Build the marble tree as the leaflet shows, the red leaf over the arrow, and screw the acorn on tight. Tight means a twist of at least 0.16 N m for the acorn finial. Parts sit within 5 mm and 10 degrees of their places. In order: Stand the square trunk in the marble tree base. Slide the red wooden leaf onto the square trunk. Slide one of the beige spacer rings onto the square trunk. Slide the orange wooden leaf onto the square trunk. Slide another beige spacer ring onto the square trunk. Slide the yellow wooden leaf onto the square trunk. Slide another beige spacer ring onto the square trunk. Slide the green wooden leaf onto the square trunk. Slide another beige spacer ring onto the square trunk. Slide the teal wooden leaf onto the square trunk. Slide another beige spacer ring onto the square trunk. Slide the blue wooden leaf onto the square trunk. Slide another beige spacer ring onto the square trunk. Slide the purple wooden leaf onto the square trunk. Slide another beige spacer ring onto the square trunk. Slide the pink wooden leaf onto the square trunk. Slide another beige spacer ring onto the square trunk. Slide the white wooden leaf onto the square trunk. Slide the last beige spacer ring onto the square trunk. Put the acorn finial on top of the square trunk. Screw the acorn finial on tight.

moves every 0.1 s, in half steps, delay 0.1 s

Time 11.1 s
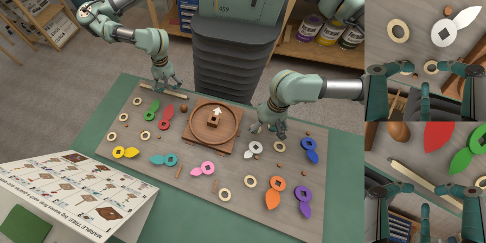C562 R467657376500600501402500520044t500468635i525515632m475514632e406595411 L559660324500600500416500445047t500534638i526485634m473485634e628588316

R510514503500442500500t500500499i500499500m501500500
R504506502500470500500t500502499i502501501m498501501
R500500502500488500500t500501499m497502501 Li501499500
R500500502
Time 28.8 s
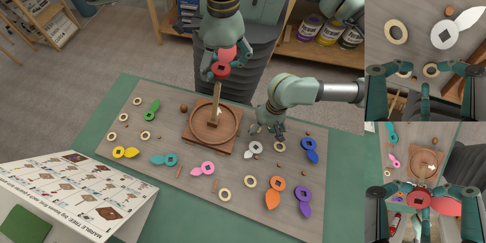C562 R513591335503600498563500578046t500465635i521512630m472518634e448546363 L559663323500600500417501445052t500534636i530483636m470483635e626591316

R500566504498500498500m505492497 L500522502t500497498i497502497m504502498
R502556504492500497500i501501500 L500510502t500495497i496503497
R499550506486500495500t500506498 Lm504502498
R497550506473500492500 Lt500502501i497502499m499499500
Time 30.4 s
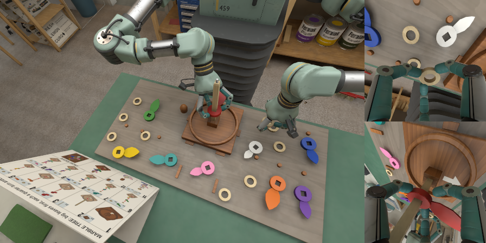C562 R513646334520585452567523570046t500465636i521512630m471517634e432595373 L563650322500600500415500447034t500529633i515491629m477483633e633582318

R497540506t500506498m505495498e508448479 L429402514500528498500t500491496i496503498m509511494
R496518504t500502499i501500501m502498499e505464486 L427404514500528498500m509511494
Rt500500501i503502503m500501501e505480492 L427404514500530500500
R498506502502500500500t500499502i506503504m499502503 L429404512500530500500i498501499
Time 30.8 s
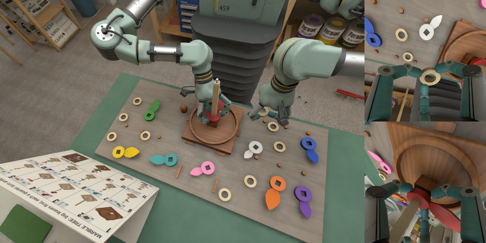C562 R513654334521585452567524571045t500464636i517510626m470516634e434588369 L552633324500600500408500460033t500529633i513492629m476484633e621572312

R498494502t500497504i508504505m498502504 L427404512500530500500
R495472510t500495506i510505507m497502506 L429404514500530500500
R486450517t500494505i514508513m496502506 L429404514500530500500m508512494
R461446533t500501501i511506511m499501502e461458531 L428402516500530500500
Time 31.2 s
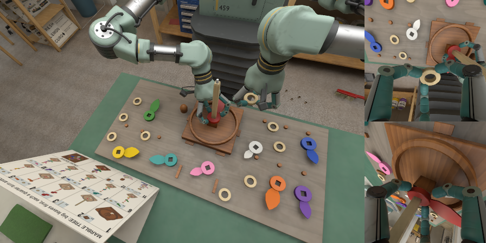C562 R513654334521586453567523571053t500460640i522513629m467519638e433585369 L540616326501600500403501477033t500529633i513492629m476484633e607560310

R430462538t500504498i507504507m501499499e432464560 L428402516500530500500
R389486526t500500501i504503505m500500501e403474600 L428404516500530500500
R357502505t500499501m499501501e392484631 L429410514500528500500
R337512485502504498500t500500501i502501502e397482643 L433428512500526500500
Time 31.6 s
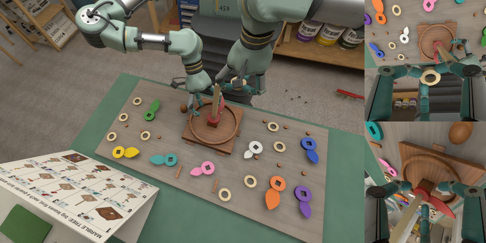C562 R503647339520586453567523571061t500461641i533519640m466519640e424579378 L527600328501600500400501495033t500529633i513492629m476484633e594548311

R331518479506508497500 L443450511500524500500m507513494
R334518475517524493500t500501499 L461472509500518500500
R338516474527540490500 L480486504500510502500
R345514464537558487500e485478533
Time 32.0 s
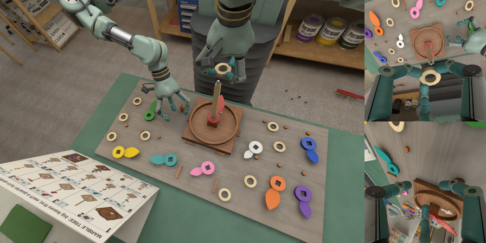C562 R473650336520587455571519568064t500461642i535520642m465520642e408576401 L516590329501600500401501510033t500529633i513492629m476485633e584540314

R352512453541570486500e501480494
R362512431543576490500
R373514418543578492500
R391512412538574497500
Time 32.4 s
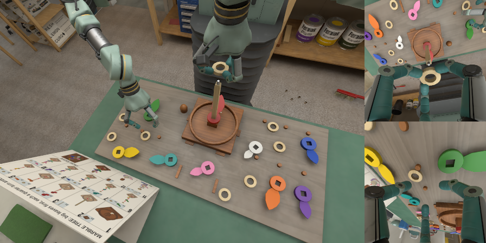C562 R446653329513595470592500538064t500460642i535520642m465520642e406573404 L515589329500600500401500512033t500529633i513492629m476485633e583539314

R405510415534568501500
R418510424530564503500
R435510438528562506500
R456508454523558508500
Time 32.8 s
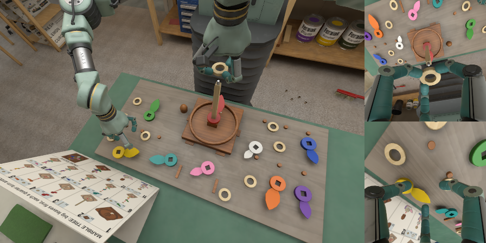C562 R427656314506599488600494496064t500460642i535520642m465520642e416574387 L515589329500600500401500512033t500529633i513492629m476485633e583539314

R478504474517540508500
R493502489510524505500
hold
hold
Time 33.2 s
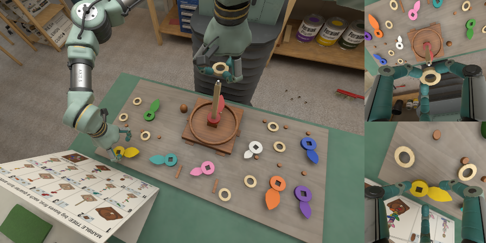C562 R421658308501600500595499469064t500460642i535520642m465520642e425576376 L515589329500600500401500512033t500529633i513492629m476485633e583539314

hold
hold
hold
hold
hold
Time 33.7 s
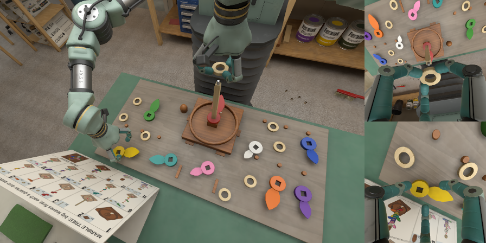C562 R421658308500600500595500468064t500460642i535520642m465520642e426576375 L515589329500600500401500512033t500529633i513492629m476485633e583539314

R506496503 L504498502
R508494503
hold
L504498502
hold
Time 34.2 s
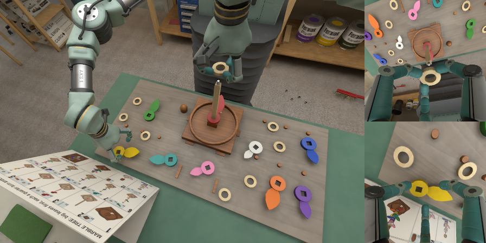C562 R422658308500600500595500468064t500460642i535520642m465520642e426576375 L515589329500600500401500511033t500529633i513492629m476485633e583539314

hold
L502500502
L502508500506500501500
L500518498512500501500
L500540496514500501500
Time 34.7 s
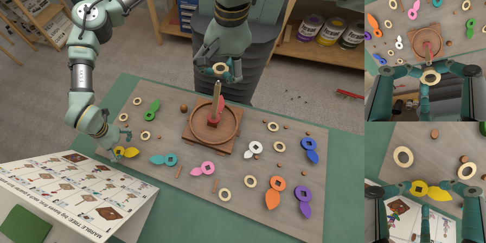C562 R422658308500600500595500468064t500460642i535520642m465520642e426576375 L515590329500600501401500512033t500529633i513492629m476485633e583540314

L500556498
L502566500
L504560502502500500500
L504552502508500503500
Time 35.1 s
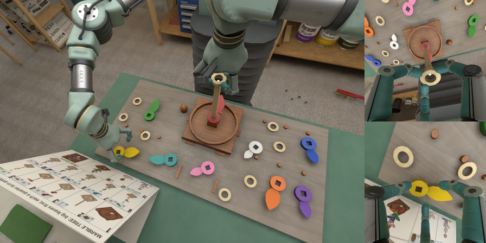C562 R422658307500600500595500468064t500460642i535520642m465520642e426576375 L515600329500600507401499512033t500529633i513492629m476485633e583547311

L504548502515500507500
L502548500529500515500
L502552500540500522500
L504556498548500524500
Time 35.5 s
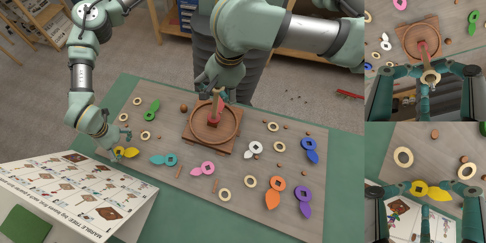C562 R422658308500600500595500468064t500460642i535520642m465520642e426576375 L515609329495598518401493511033t500529633i513492629m476485633e586556309

L504560500550500525500
L504566502540498520500
L502578504529498515500
L502594504515498509500
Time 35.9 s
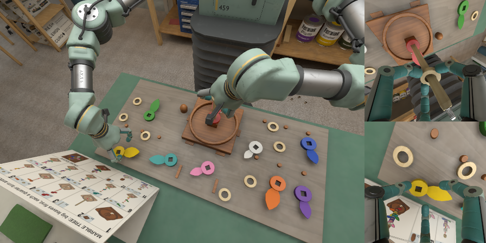C562 R422658307500600500595500468064t500460642i535520642m465520642e426576375 L515620330482588544403477507033t500529633i513492629m476485633e594574307

L500608504
L502616502
L502614502
L502598502
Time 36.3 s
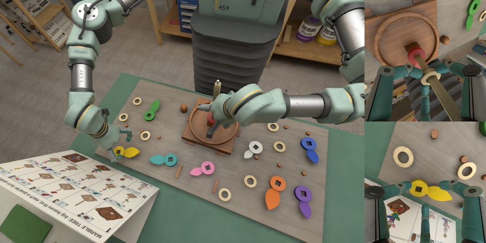C562 R422657308500600500595500468064t500460642i535520642m465520642e425576375 L514639330479585548404474505032t500529633i512493628m475485633e597588309

L502576502t500493496i500500499m508507496
L502546502t500497499i499500500m502503499
Lt500501501i501500500m499500500
Lt500502503i503498503m498500500
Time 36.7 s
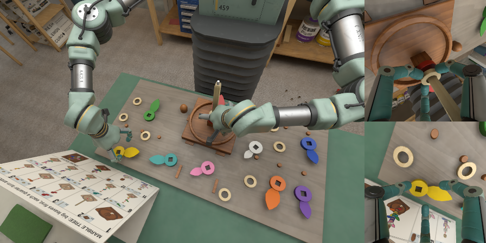C562 R422658308500600500595500468064t500460642i535520642m465520642e426576375 L515651330479586547404474505032t500530633i510494625m474485633e597596310

L502496502t500503504i506497504m498499500
L507480493500500498500t500506507i507495505m497498501
L516468473500498496500t500503504i508495505
L542468439497484490500i508495504m498499502
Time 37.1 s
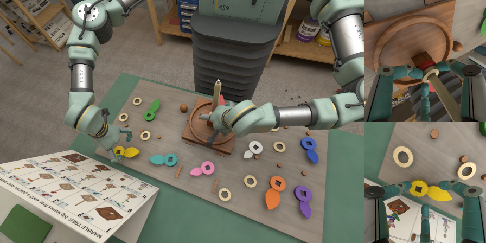C562 R422658308500600500595500468064t500460642i535520642m465520642e426576375 L515650329480586547403475505040t500535639i514492627m472483634e597595310

L568480410494470479500t500498497i513493506
L598498390489448469500t500506504i516491512m495497507
L615510384485432461500t500506504
L625518383482420456500t500504502i509495507m496498505
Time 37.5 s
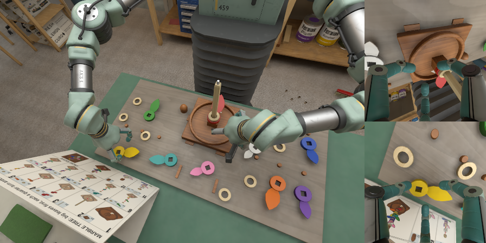C562 R422658308500600500595500468064t500460642i535520642m465520642e425576375 L527648313482590540402487486056t500537641i528484637m468481639e603589310

L627520383480416458500t500502500i504498503
L625524387477412462500t500501500
L623526386475412466500t500500499
L614526394475412470500
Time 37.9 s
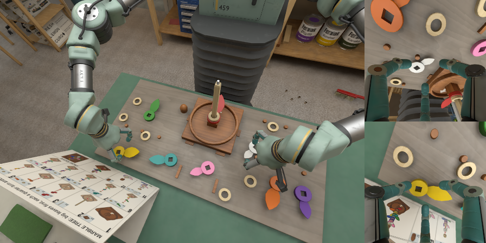C562 R422657308500600500595500468064t500460642i535520642m465520642e426576375 L549652292490597522421505439064t500541643i534480642m465480642e616585312

L603524405474414474500t500499499
L576520432476428482500e525514510
L548516458479444488500e515516507
L522508482487468493500e502516502
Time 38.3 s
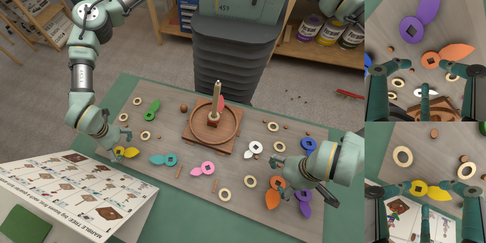C562 R422658307500600500595500468064t500460642i535520642m465520642e426576375 L567657276498600504460503408064t500540641i535480642m465480642e624585314

hold
R500498504
hold
L500498504500500500500
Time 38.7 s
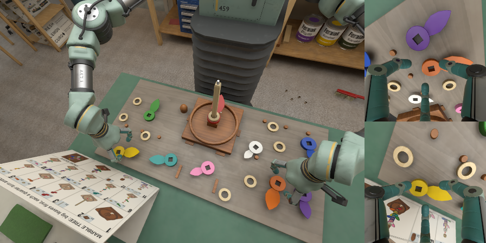C562 R422658308500600500595500468064t500460642i535520642m465520642e425576375 L568658274500600500470500405064t500540641i535480642m465480642e625586315

hold
L500508504
L500520504
L500536504
L500542504
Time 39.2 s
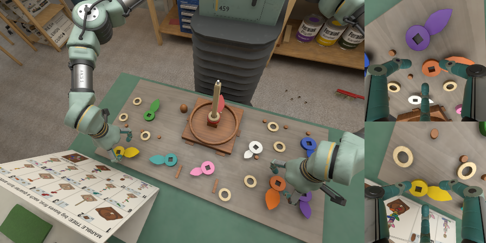C562 R422658308500600500595500468064t500460642i535520642m465520642e425576375 L568659274500600500470500405064t500540641i535480642m465480642e625587315

L500536504
L500522502
L500510502
L500506502t500498498i496502495m504502495
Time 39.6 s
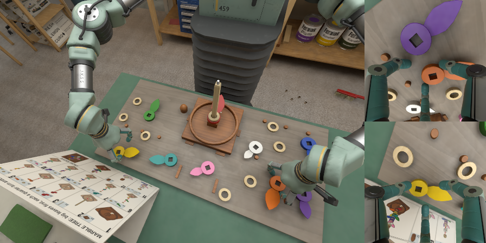C562 R422658307500600500595500468064t500460642i535520642m465520642e425576375 L568666274500600500470500405064t500540641i535480642m465480642e624591315

Lt500495494i496503494m505503494
L500506504i496503494
L502504504i496502495m502502497
Lt500501503i499500500m501501500
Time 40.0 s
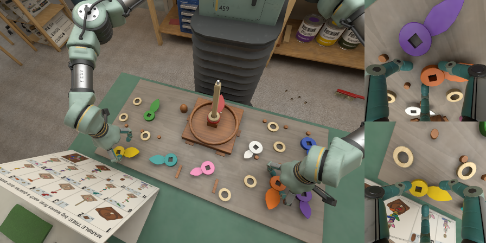C562 R422658307500600500595500468064t500460642i535520642m465520642e426577375 L568667274500600500470500405056t500536637i530483636m469481637e624592315

Lt500498504i496502500m506504499
L502496504t500494502i492504499m510507497
L502488504t500490499i490506496m512508495
L500474504502502500500m509507496
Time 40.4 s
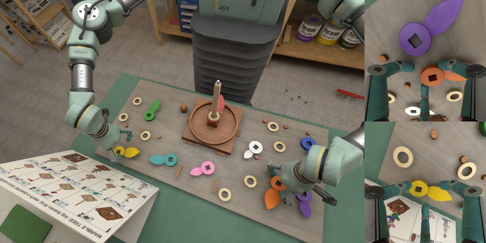C562 R422658308500600500595500468064t500460642i535520642m465520642e425576375 L568667274500600499470499405051t500537640i526485635m472482636e624591315

L493446509500510500500t500487492i493504493m509510492
L484418519500522500500t500487490i495503495
L464398541500536500500t500488491i497502497m508512493
L447388560500548500500t500490494m507513495
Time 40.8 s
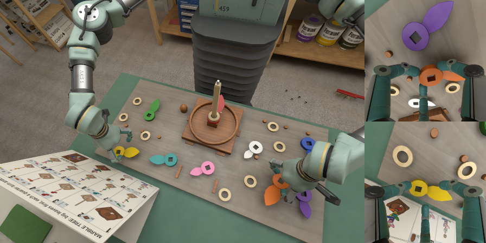C562 R422658307500600500595500468064t500460642i535520642m465520642e425576375 L567660275500600500465500406041t500534637i517490628m475480634e625587315

L431384574500554500500t500492496i502499501m505513496
L424382582500558498500t500493497i503497502m503512497
L422382585502558498500t500494498i505497503m502510498
L420382587502558498500t500495498i505497502m501508498
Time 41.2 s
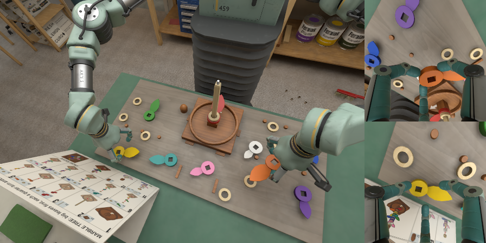C562 R422658308500600500595500468064t500460642i535520642m465520642e425576375 L556640286500600499438499421042t500535635i517490628m474481633e622576313

L422382587502558500500
L422382585500556500500
L422382585500556500500t500493498i499501500m504509498
L422382585502556500500t500492497i498502499m506510497
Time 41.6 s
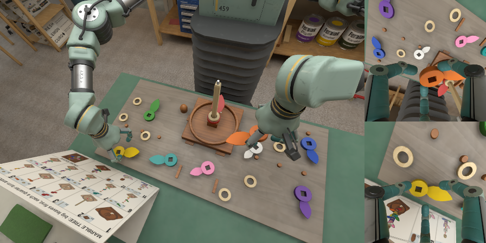C562 R422658307500600500595500468064t500460642i535520642m465520642e425576375 L543620301500600500415500448047t500535636i522487631m472481634e613563310

L422382587502558500500i497502499
L422384585502558500500
L422394585500556500500m505510497
L426408582500554500500i500499500m505509497
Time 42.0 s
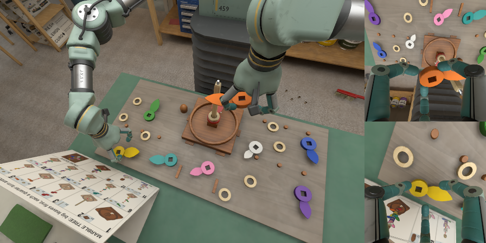C562 R422658308500600500595500468064t500460642i535520642m465520642e425576375 L529600315500600500402500480045t500535636i520489630m472482634e598548311

L440438569500544500500t500493497i501499500
L455464550502534500500m504508497
L477486528502520500500t500494498i502499501m504508498
L493494513
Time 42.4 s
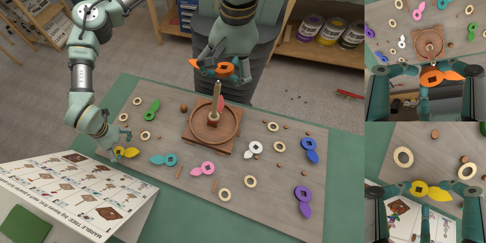C562 R421658308500600500595500468064t500460642i535520642m465520642e425576375 L517587328501600500400501508045t500535636i520488630m472482634e585538315

L502498504500502502500
hold
Lt500493497i499501499m505509497
L502498502502498502500
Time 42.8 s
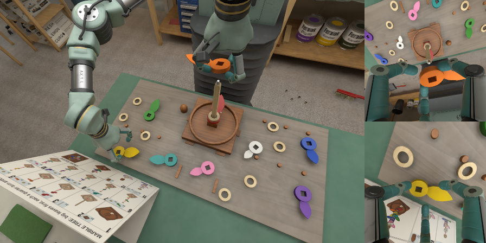C562 R422658308500600500595500468064t500460642i535520642m465520642e426576375 L515587329500600500401500513046t500536636i521488631m472482634e583538315

L502498500510496503500
L502502498520492506500
L505514494527490508500
L505530494531488511500
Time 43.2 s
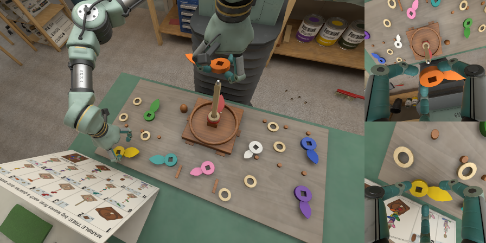C562 R422658308500600500595500468064t500460642i535520642m465520642e425576375 L515587329499600505401498510045t500535635i520488630m472482634e584540314

L504552496525490508500
L504568500
L504570502
L502564504500500502500
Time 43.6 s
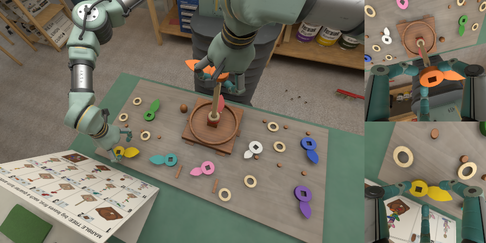C562 R422658307500600500595500468064t500460642i535520642m465520642e425576375 L515595329493598520400492504045t500535635i520488630m472482634e588551310

L502554504504500502500
L502548502510500505500
L504548500519500510500
L504550500527500514500
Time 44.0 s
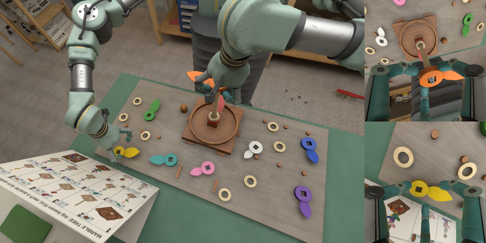C562 R422658308500600500595500468064t500460642i535520642m465520642e425576375 L515605329492597521400491504045t500535635i520488630m472482634e589559309

L504554500533500517500
L504556500533498517500
L504564502529500515500
L504576502521500510500
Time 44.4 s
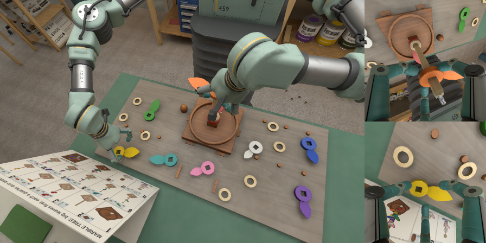C562 R422658307500600500595500468064t500460642i535520642m465520642e425576375 L515615329484591539402482501045t500535635i520488630m472482634e595572307

L502594504e507580507
L502608502
L502614502
L502610502
